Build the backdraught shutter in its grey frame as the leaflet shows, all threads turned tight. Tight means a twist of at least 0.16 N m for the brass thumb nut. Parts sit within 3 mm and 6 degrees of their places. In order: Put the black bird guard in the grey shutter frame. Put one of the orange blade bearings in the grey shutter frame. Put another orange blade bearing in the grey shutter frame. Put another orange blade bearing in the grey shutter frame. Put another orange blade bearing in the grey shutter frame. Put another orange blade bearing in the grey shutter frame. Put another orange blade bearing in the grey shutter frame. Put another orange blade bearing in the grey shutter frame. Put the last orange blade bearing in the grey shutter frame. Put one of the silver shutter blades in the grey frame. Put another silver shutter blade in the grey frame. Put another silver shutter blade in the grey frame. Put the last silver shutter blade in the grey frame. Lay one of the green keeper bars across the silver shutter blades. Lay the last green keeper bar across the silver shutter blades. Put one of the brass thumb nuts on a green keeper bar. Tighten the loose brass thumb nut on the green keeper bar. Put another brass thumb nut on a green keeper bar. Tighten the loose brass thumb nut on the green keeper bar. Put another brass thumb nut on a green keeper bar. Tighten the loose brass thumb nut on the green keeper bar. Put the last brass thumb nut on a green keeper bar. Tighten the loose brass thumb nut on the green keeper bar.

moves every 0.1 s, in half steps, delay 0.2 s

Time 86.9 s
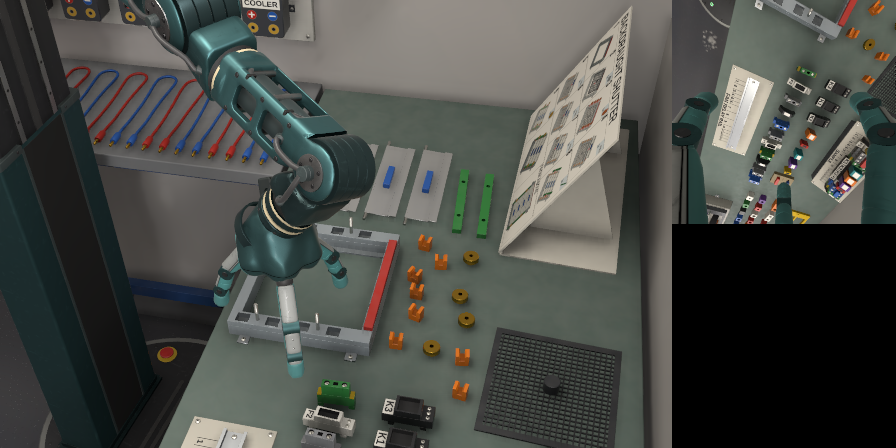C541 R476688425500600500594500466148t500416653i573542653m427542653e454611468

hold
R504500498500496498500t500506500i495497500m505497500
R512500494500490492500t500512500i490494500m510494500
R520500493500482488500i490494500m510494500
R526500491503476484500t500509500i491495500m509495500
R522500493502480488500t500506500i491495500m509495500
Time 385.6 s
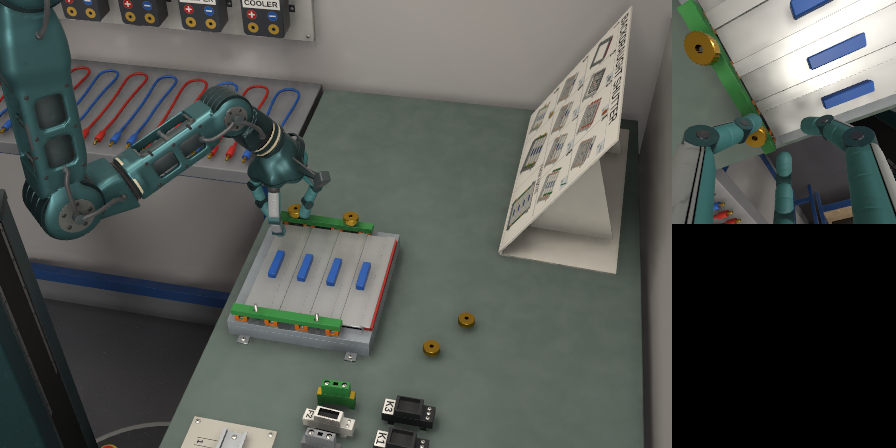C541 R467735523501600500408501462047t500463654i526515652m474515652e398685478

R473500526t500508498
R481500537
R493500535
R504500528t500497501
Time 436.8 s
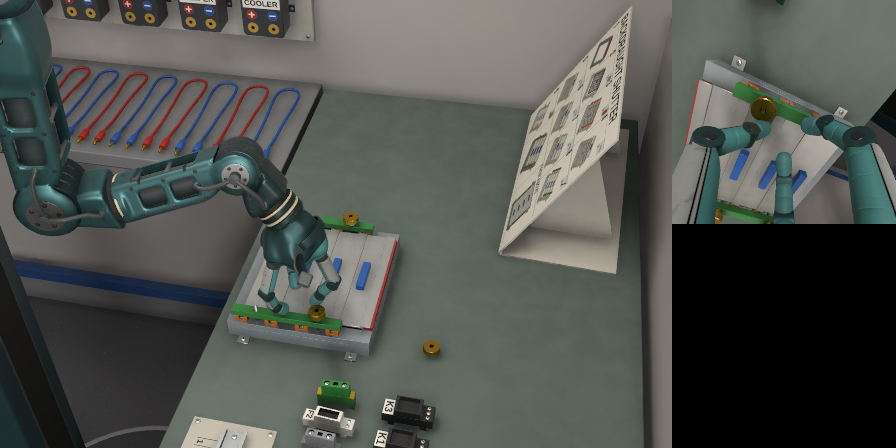C541 R476734476500600500405500531040t500475651i526515652m474515652e394685480

R501502463t500493502
R487504462
R478502471t500501500
R472500481t500504499
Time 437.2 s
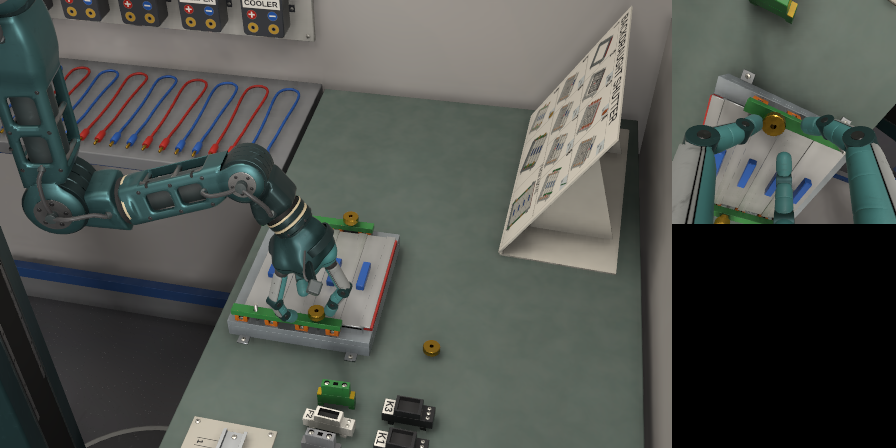C541 R479734472500600500405500531047t500465654i526515652m474515652e396685480

R470500496t500506499
R473500510t500507498
R479502520t500509498
R487502530t500510498
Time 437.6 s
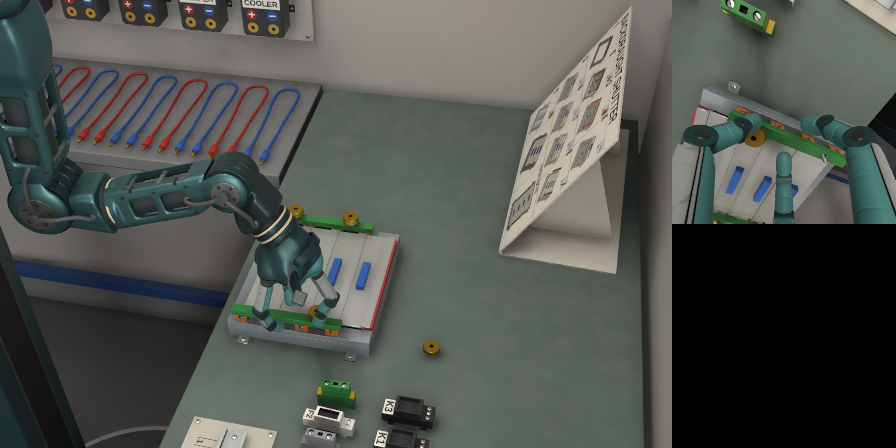C541 R473734468500600500405500532047t500463654i526515652m474515652e392685481

R498500538t500508498
R510500546t500506498
R520500533t500501500
R524502519t500499500
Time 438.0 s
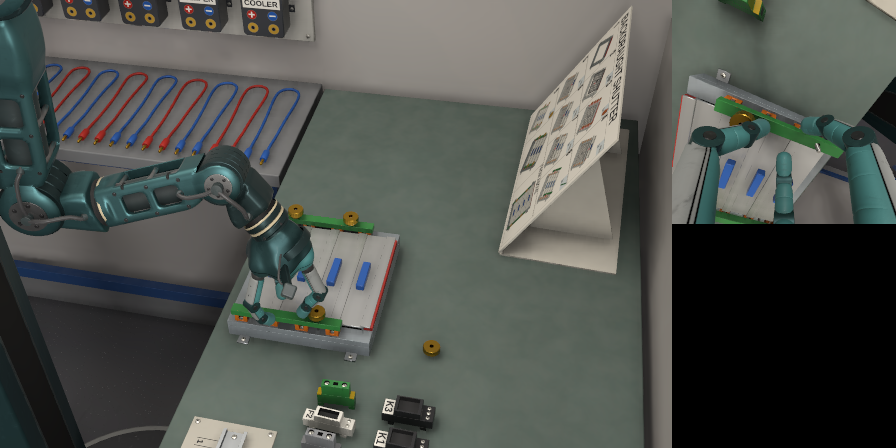C541 R471734473500600500405500532040t500475651i526515652m474515652e389685481

R524500503t500496501
R522500490t500496501
R517500482t500496501
R512498475t500494502
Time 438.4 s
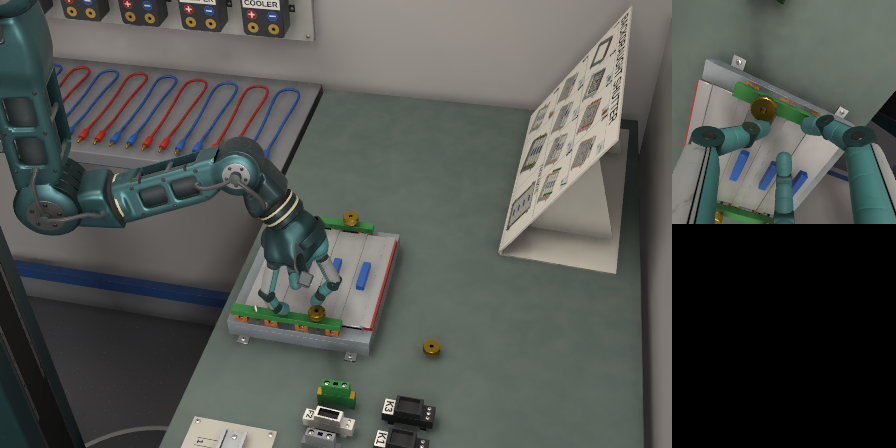C541 R476735477500600500405499531040t500475651i526515652m474515652e393685480

R502500469t500495502
R492502463
R481502466t500501500
R470500476t500504499
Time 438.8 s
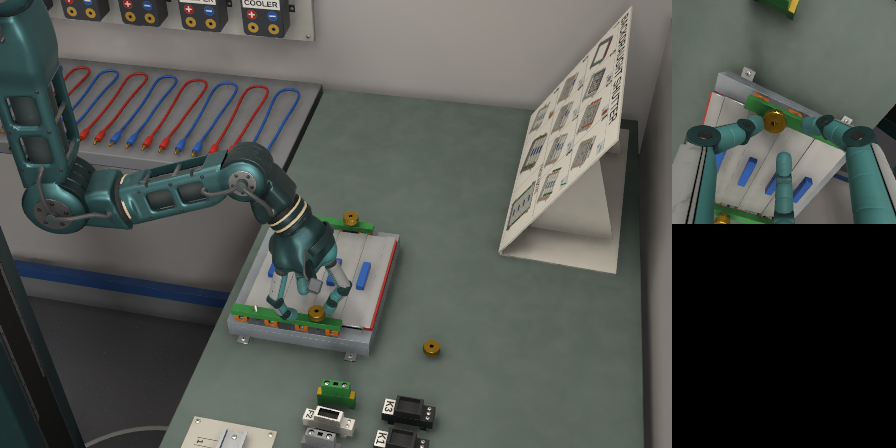C541 R479734472500600500405500531046t500466654i526515652m474515652e396685480

R468500491t500506498
R469502505t500507498
R477502516t500508498
R484502528t500509498
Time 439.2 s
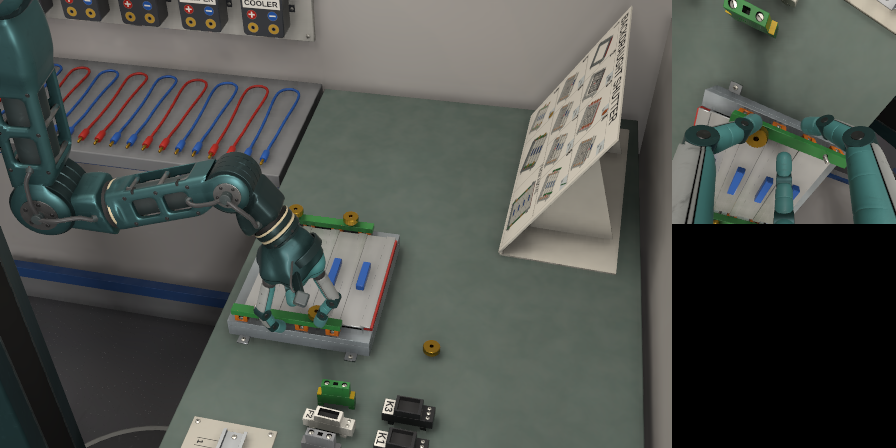C541 R474734468500600500405500532047t500464654i526515652m474515652e393685481

R493500535t500507498
R504500544t500507498
R517500535
R524502523t500499500
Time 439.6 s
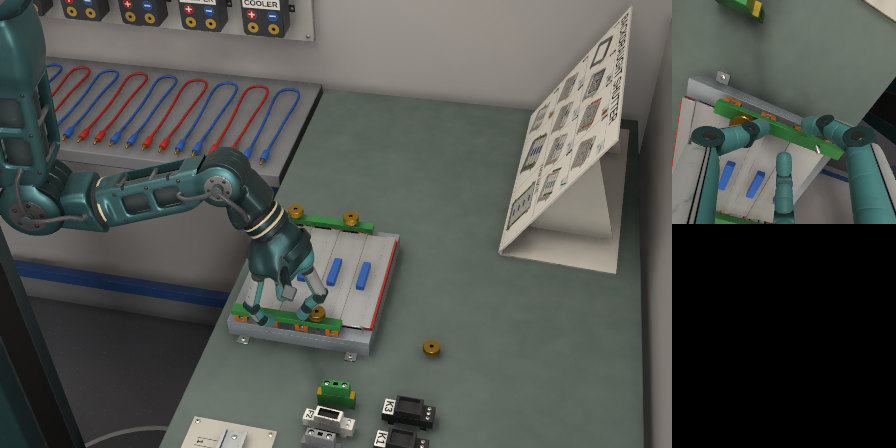C541 R471735472500600500405500532040t500475651i526515652m474515652e389685481

R520500509t500496501
hold
Rt500496501
Rt500497501
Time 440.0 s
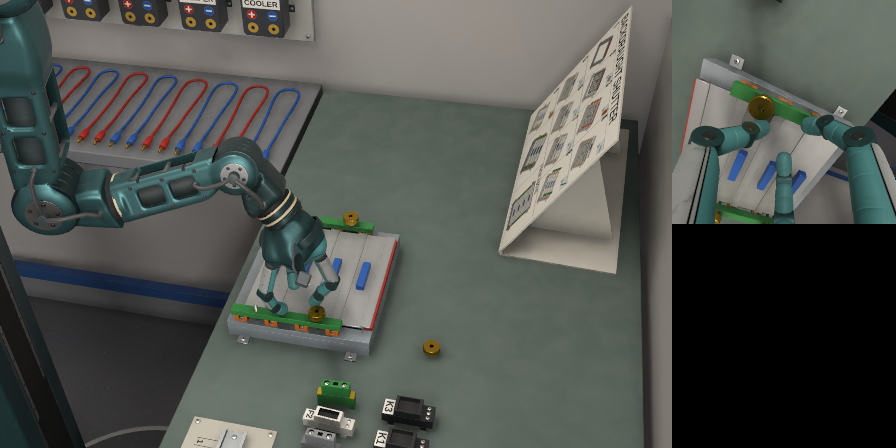C541 R475735477500600500405500531041t500473651i526515652m474515652e393685480

Rt500497501
R505500496
R514500492t500497501
R521500484
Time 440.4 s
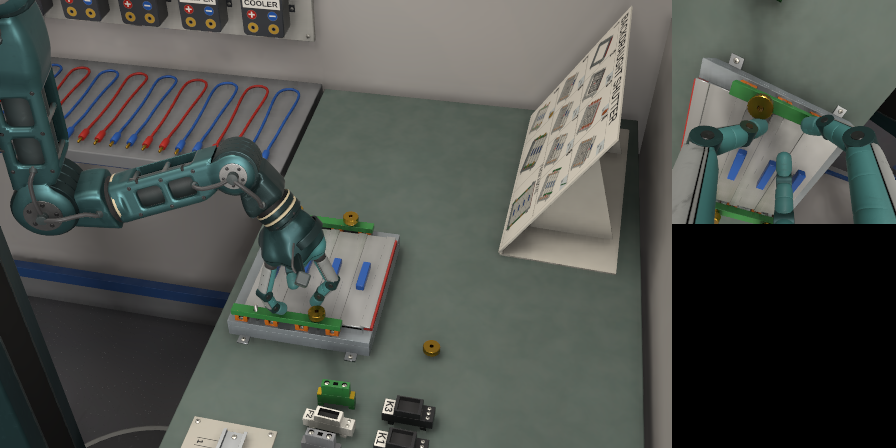C541 R475735477500600500405500531042t500471652i526515652m474515652e393685480

R519500476
R508502470t500496501
R495502465t500498501
R484500468
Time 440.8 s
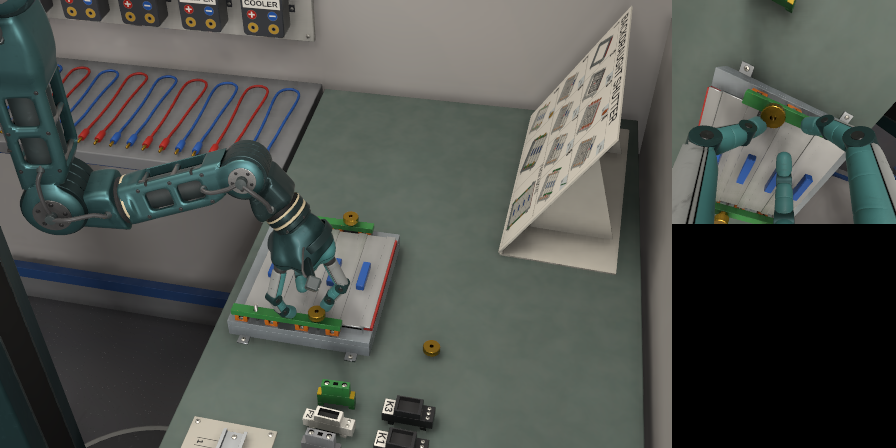C541 R479735474500600501405500531044t500468653i526515652m474515652e396685480

R475500476t500504499
R470502487
R469502501t500507498
R474500513t500508498
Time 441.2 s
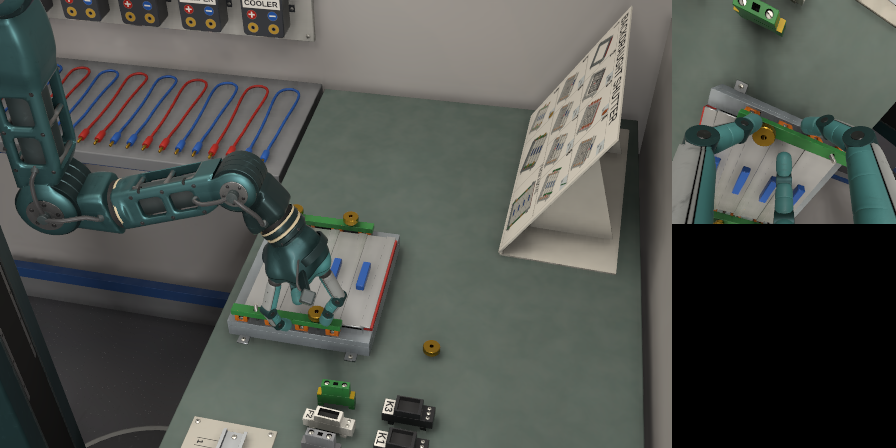C541 R476735468500600500405500531047t500464654i526515652m474515652e395685481

R480502523t500510497
R490502533
R501500542t500508498
R513498540
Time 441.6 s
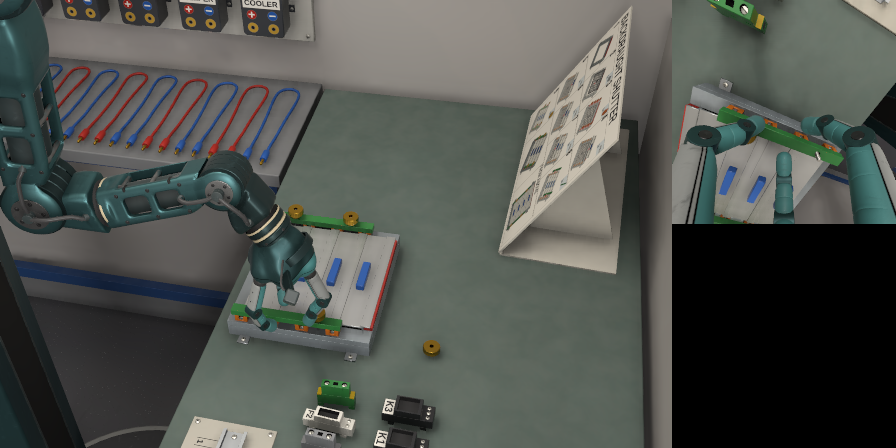C541 R471735469500600499405500533043t500470652i526515652m474515652e390685481

R522500527t500499501
R523502511t500496501
R523500500t500495501
R520500489t500496501
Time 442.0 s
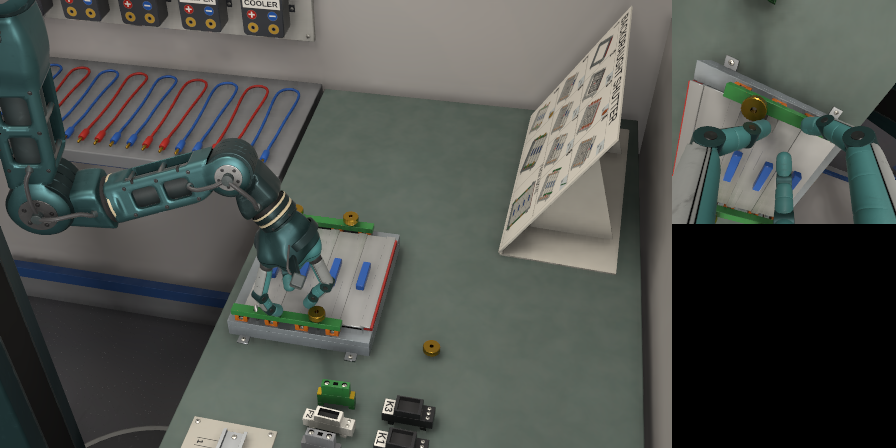C541 R474735476500600500405500532040t500475651i526515652m474515652e391685480

R518500481t500494501
R510500471t500494502
R500500465t500494502
R487502462
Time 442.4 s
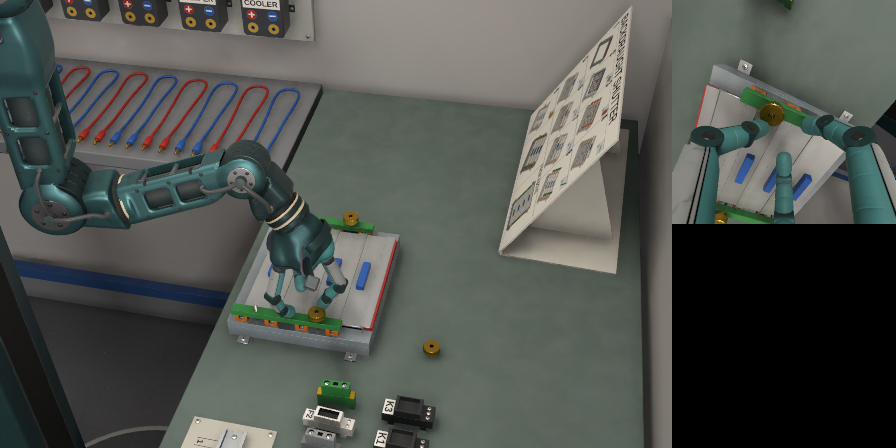C541 R478735475500600501405500531042t500472652i526515652m474515652e396685480

R476502470t500502500
R470500480t500505499
R470500496t500506498
R473502510t500508498
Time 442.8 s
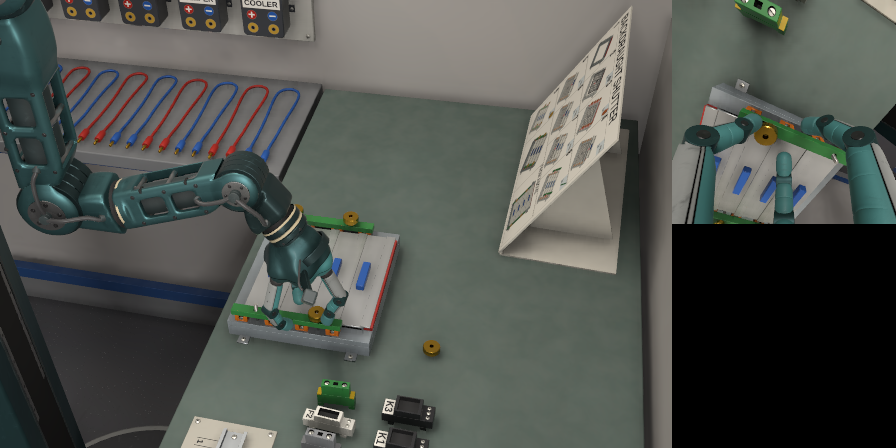C541 R476735468500600500405500531047t500464654i526515652m474515652e395685481

R477502519t500509497
R486502529t500510497
R497500540t500508498
R510500543
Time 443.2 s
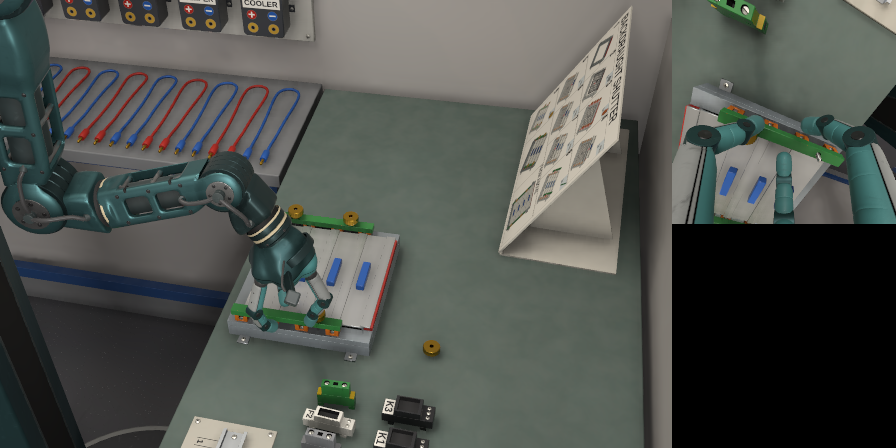C541 R471735469500600499405500533044t500468653i526515652m474515652e390685481

R520500533
R522502518t500497501
R524500503t500496501
R521498492t500496501
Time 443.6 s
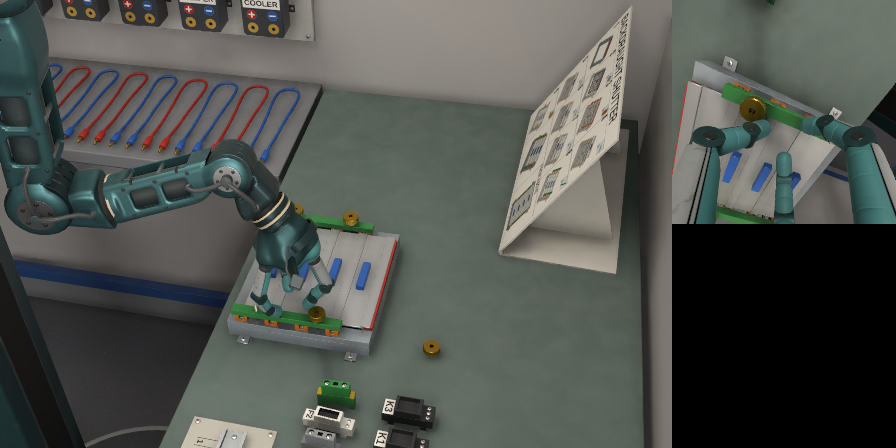C541 R474735476500600500405500532040t500475651i526515652m474515652e391685480

R517500482t500496501
R512500475t500495502
R502500469t500495501
R492502463t500497501
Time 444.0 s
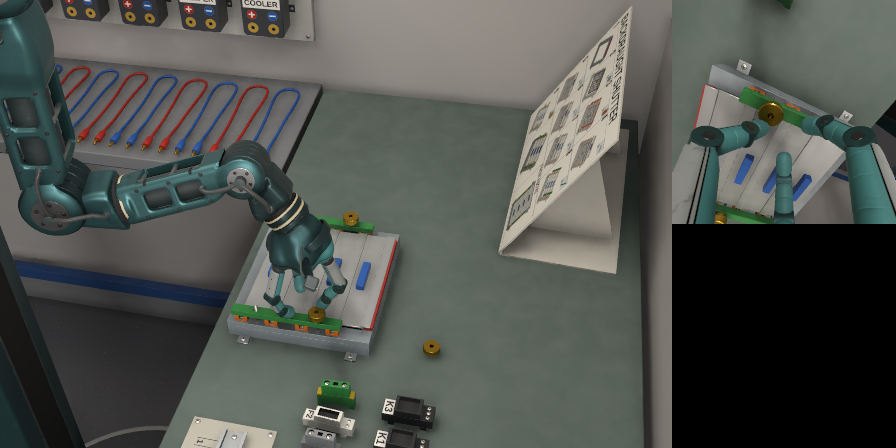C541 R478735475500600501405500531041t500473652i526515652m474515652e395685480

R479502465
R470500476t500504499
R468500491t500506499
R475494499t500507498
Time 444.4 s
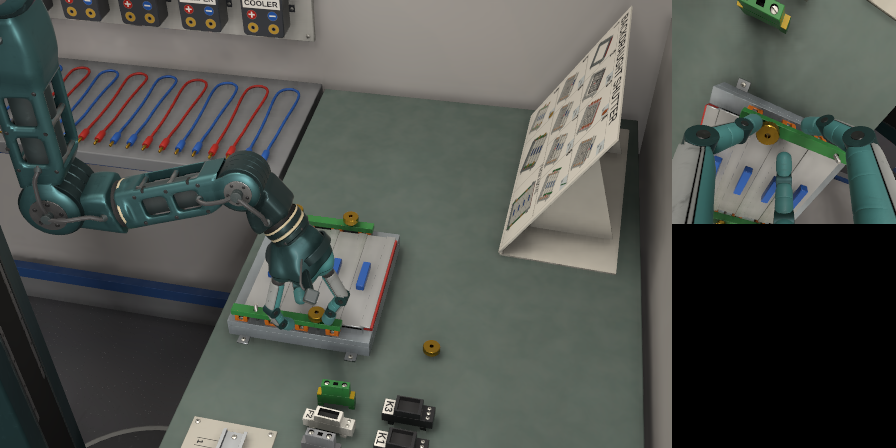C541 R477735469500600500405500531047t500464654i526515652m474515652e395685481

R482482499t500508498
R512480503t500509498
R555490509t500504499
R563508511t500499500
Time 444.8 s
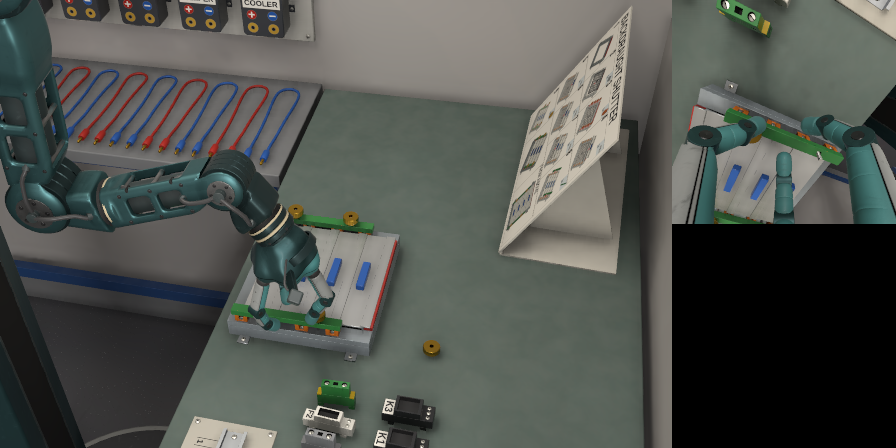C541 R473733468500600500405500532043t500470652i526515652m474515652e391685481

R535526507
R508528502
hold
R495502501
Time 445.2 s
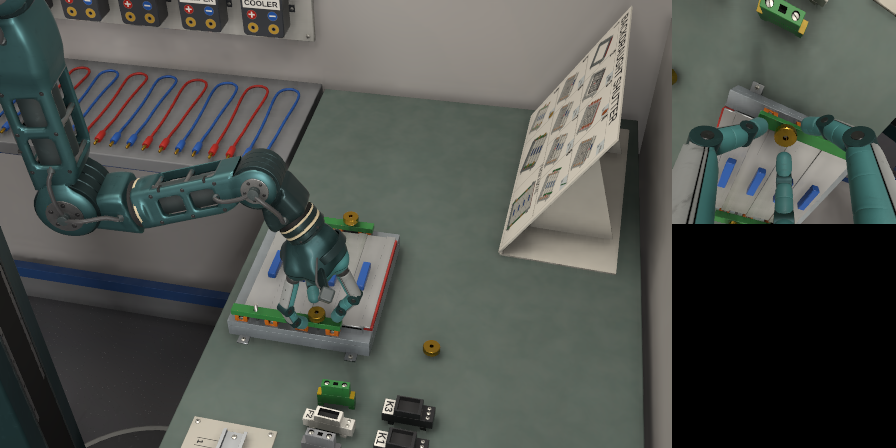C541 R483736469499600500405499531042t500471652i526515652m474515652e401686480

hold
hold
Rt500504500i496497500m504498500
Rt500510500i491495500m509495500
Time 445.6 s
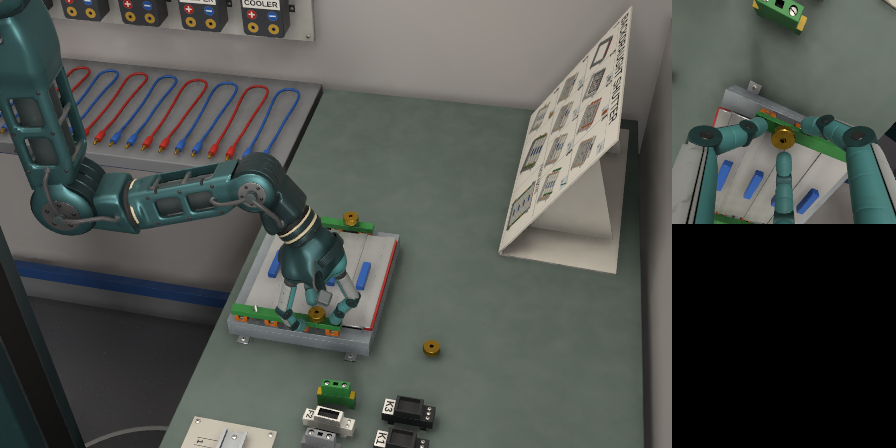C541 R482736470500600500405500531042t500471652i526515652m474515652e400686480

Rt500511500i490494500m510494500
Rt500511500i490494500m510494500
Rt500503499i494497498m505497498
Rt500517491i478487486m521488486
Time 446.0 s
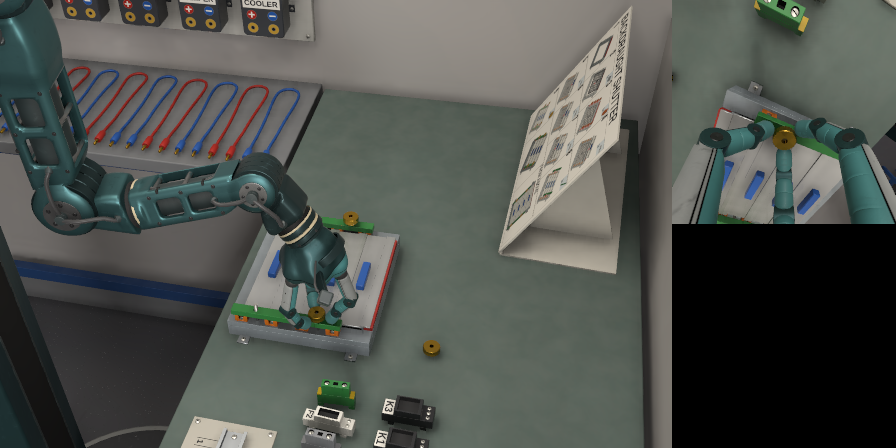C541 R482736470500600500405500531024t500480652i518510653m482510652e400686480

R500502500t500530480i463479468m536479469
Rt500536474i458476458m541476460
Rt500531478i462478465m537479466
Rt500526484i467481473m532481474
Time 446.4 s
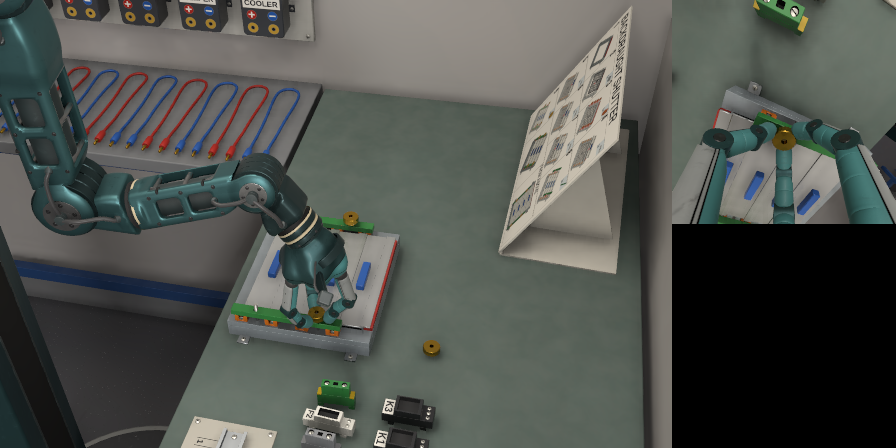C541 R482737470500600500405500531019t500482651i515509651m485509651e400686480

Rt500524486i469482476m530483477
hold
R500498500500504500500
R500498500500512500500
R500498500500522500500
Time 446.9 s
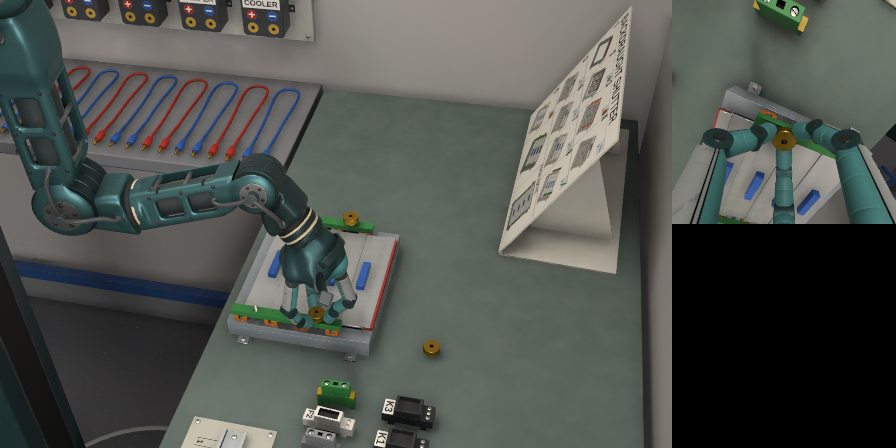C541 R482737470500600500405500532018t500483651i515509651m485509651e400686480

R500498500500530500500
R500498500500534500500t500526484i467481473m531482474
R500498500500536500500t500529481i464479469m535479470
R500498500500538500500t500532478i461477463m538478464
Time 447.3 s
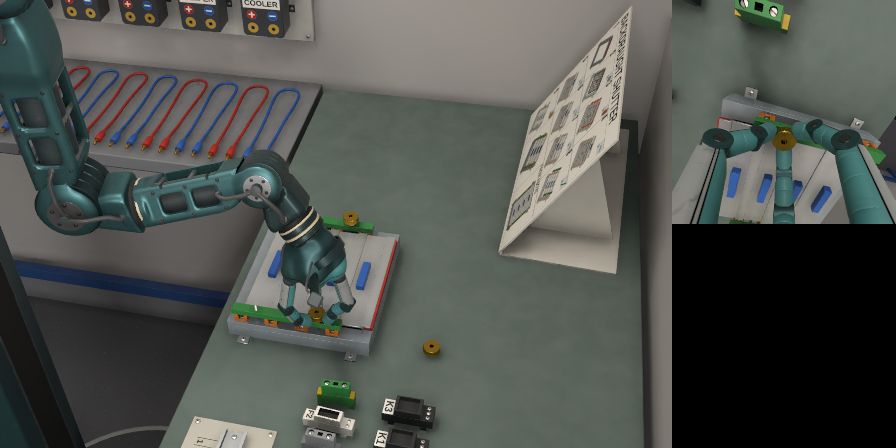C541 R482737469500600500412500548018t500483651i515509651m485509651e401686480

R500498500500538500500t500533476i460476461m539477462
R500498500500538500500
R500498500500540500500
R500498500500540500500
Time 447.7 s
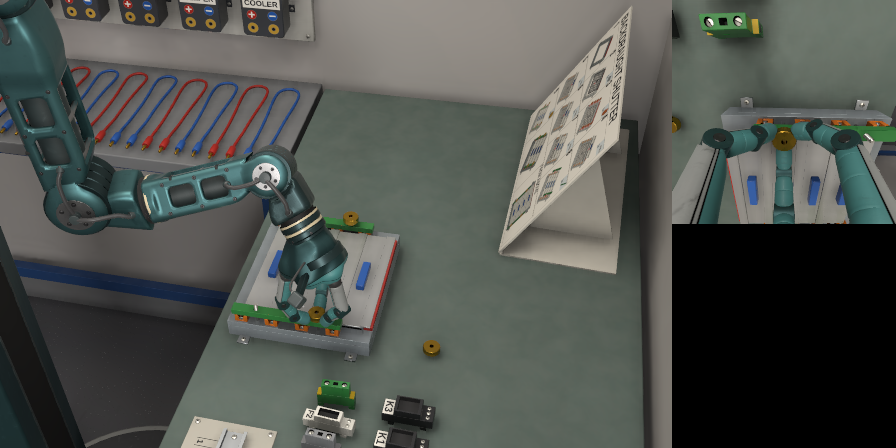C541 R482737469500600500429500570018t500483650i515509651m485509651e404685480

R500496500500538500500
R500496500498538499500
R500498500498540499500
R500498500500542500500
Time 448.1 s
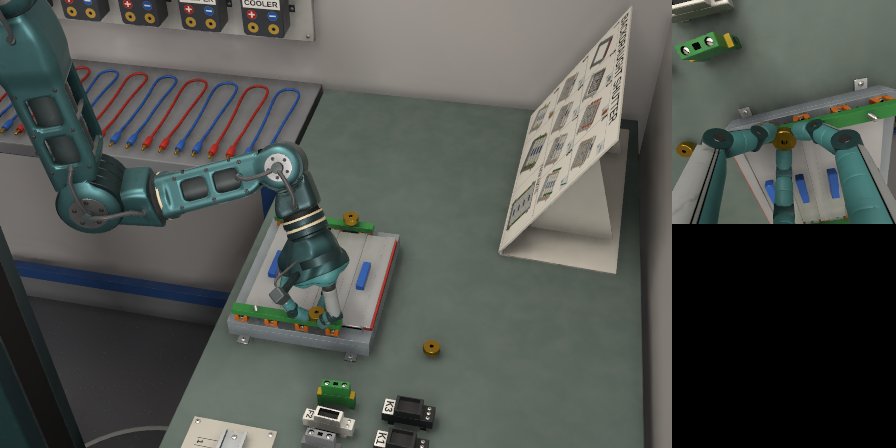C541 R482737469500600500450500587018t500483650i515509651m485509651e408685481

R496498502502542501500t500530479i458475460
R499498506501540498500t500529480i459476460m541476460
R500498507500540500500
R501498505500540500500m543475459
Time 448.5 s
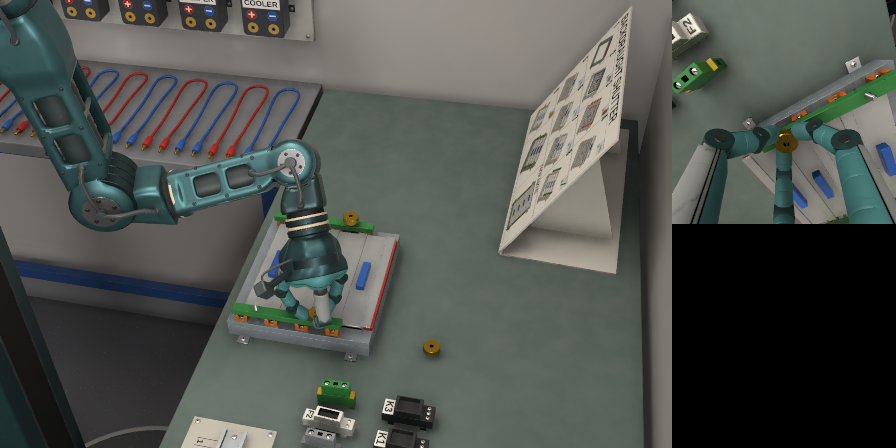C541 R482737468500600500477500597018t500486649i515509651m483510651e412685481

R501498503500538500500
R501498503500534500500i459477460m541477460
R499498502500526500500
R499498506502518501500
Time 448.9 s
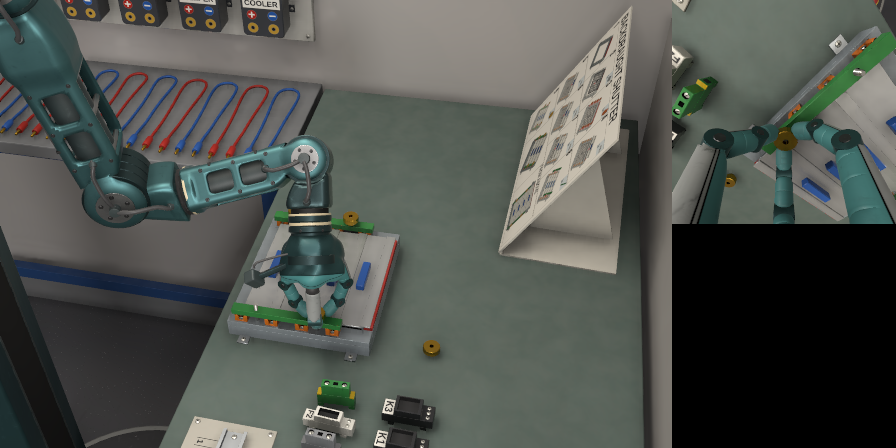C541 R482736469501600500504500600018t500485649i516509651m484509651e416684482

hold
hold
R500498507500510500500
R500498507500516500500t500527481i457477459m542477460
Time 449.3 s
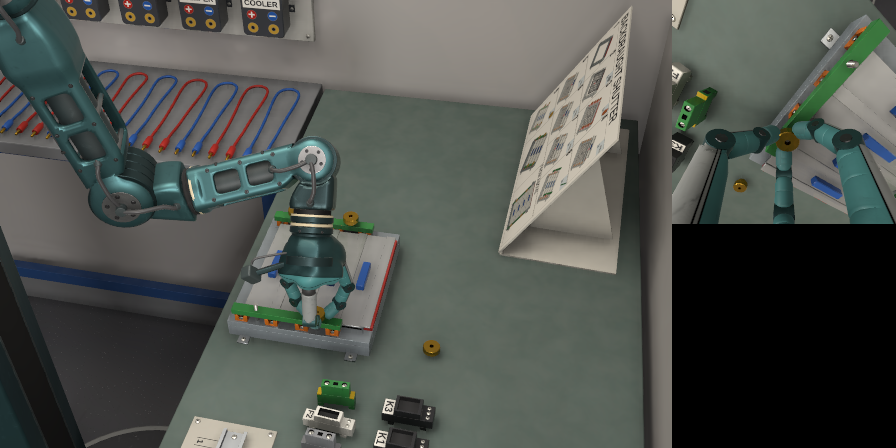C541 R482736468500600500513500599018t500486649i517510651m484509651e419683482

R500498507500518500500i457477459m542477460
R503498506501516498500i457477458m542477460
R503498506503512499500i458478460m543477460
Ri458478460m543477460
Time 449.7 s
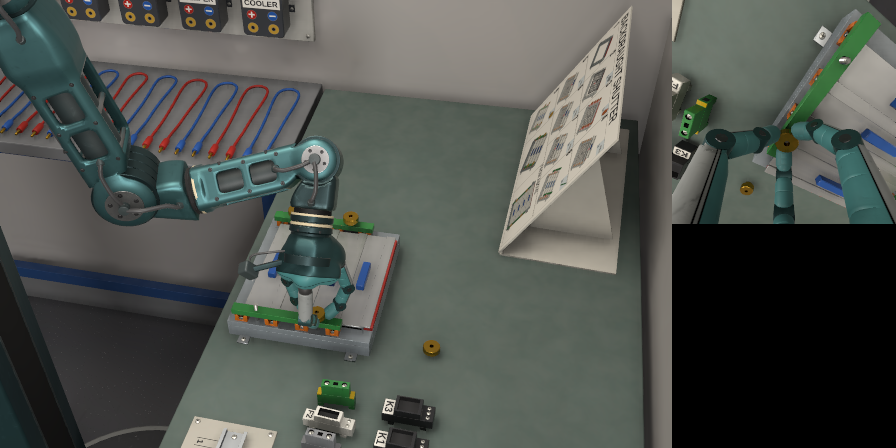C541 R482736468500600499523501597017t500487649i515509651m483510651e420683482

R506498506500502500500t500527482i459479460m544477460
Ri459479460m544477459
Ri458479460m544477459
Rt500521487i466483472m537481472
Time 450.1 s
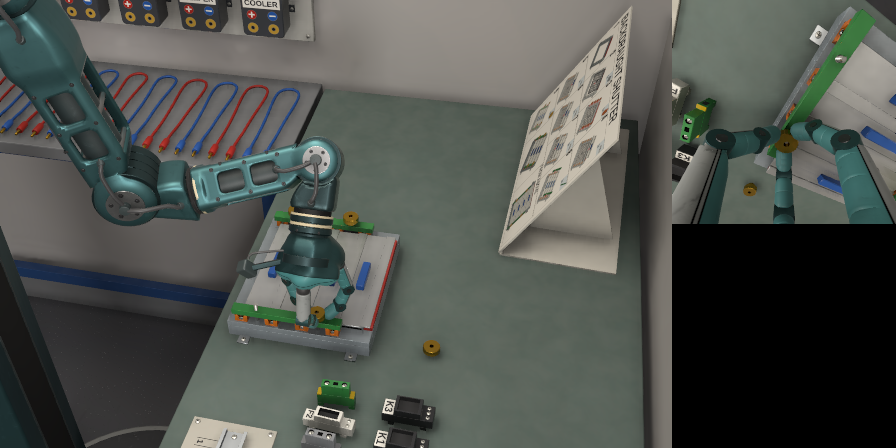C541 R482736469500600499525501597017t500487649i515509651m482510651e420683482

Rt500507496i486493493m514493493
Rt500499500i500500501m500500501
Rt500499500i501500500m499500500
Rt500499500i501501500m499501500
Rt500499499i501500498m498501499
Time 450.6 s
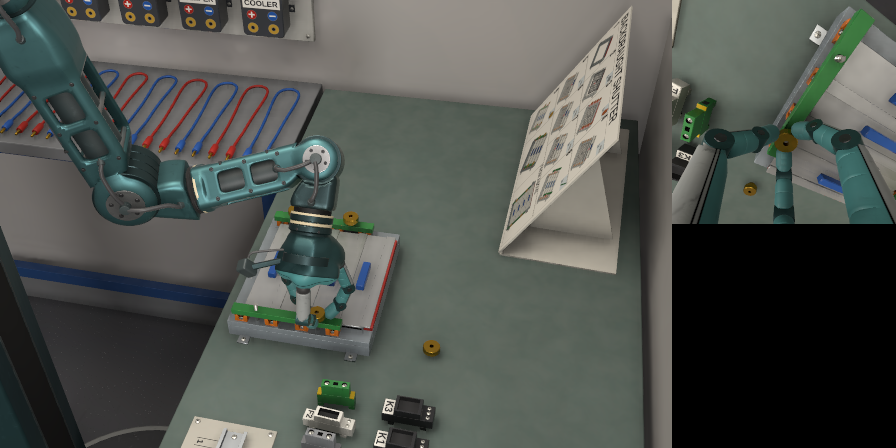C541 R482736469500600499526501597021t500484650i517510652m481511652e421683482

Rt500495500i505503499m495503500
Rt500490501i508504499m494503500
Rt500488502i508505501m495503501
Rt500492502i505503501
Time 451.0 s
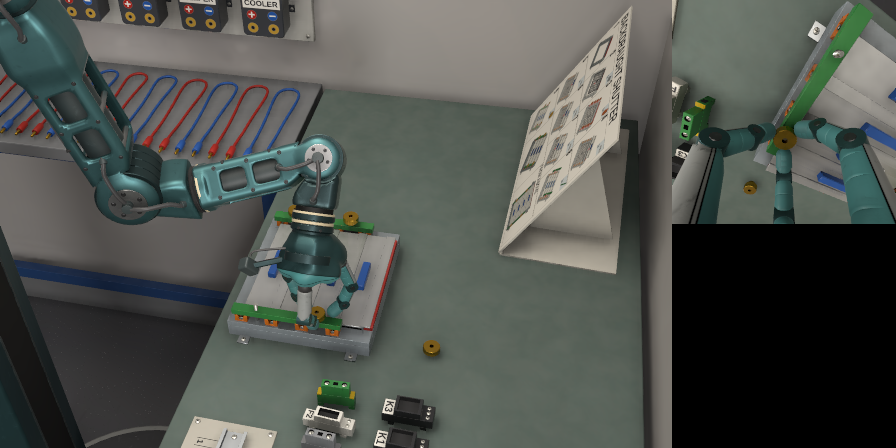C541 R482736469501600499526500596029t500480650i520511651m478512652e421683482

Ri502501501
Rt500500501
R498498499
R500484500500498500500
R500470500500494500500
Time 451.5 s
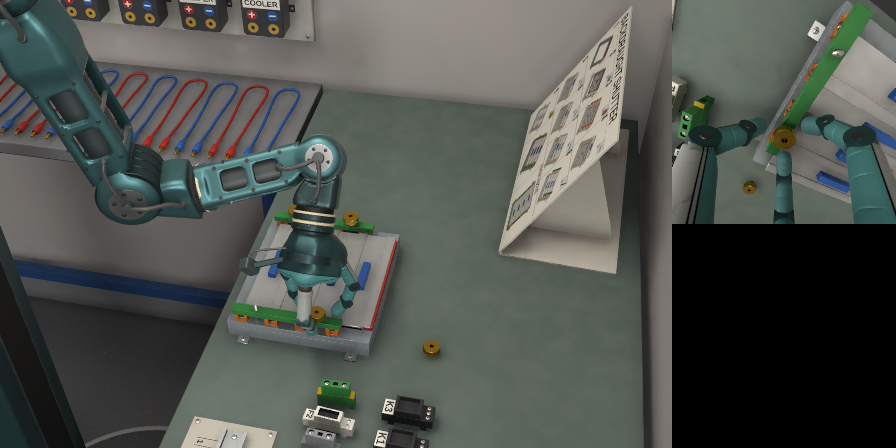C541 R482736469500600500526500597043t500470652i526515652m475515653e421683482

R504468500500482500500
R510476499500472500500
R523486497500466500500
R536494493500464500500
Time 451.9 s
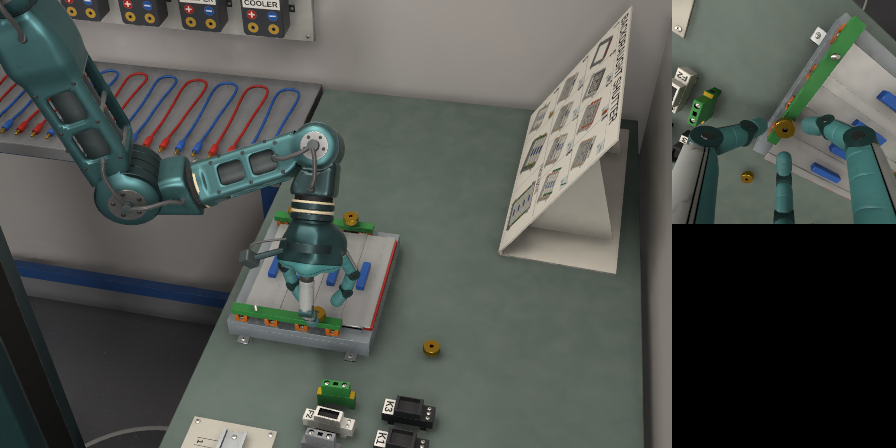C541 R483730469500600500517500599043t500471653i526515652m475515653e421683482

R546498492500464500500
R548500493500464500500
R549500492500464500500
R547500491500466500500
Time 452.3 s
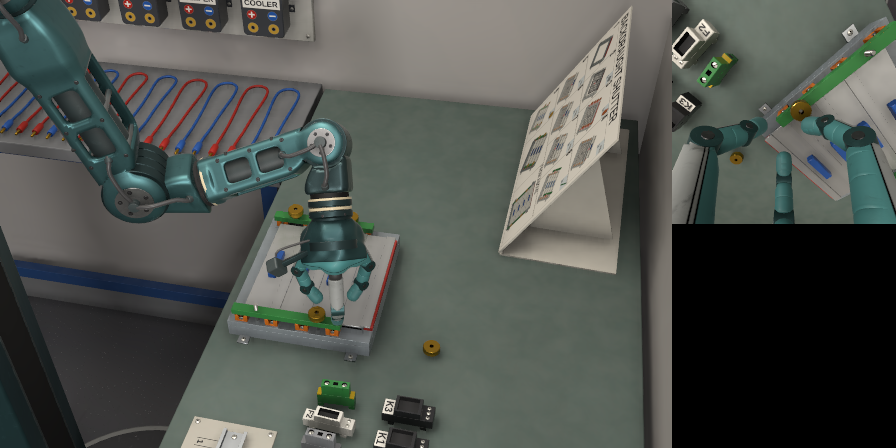C541 R491729468500600500490500599043t500471653i526515652m475515653e424682482

R546498492501466498500
R546500492501464498500
R549500492499464497500
R549500492498464499500
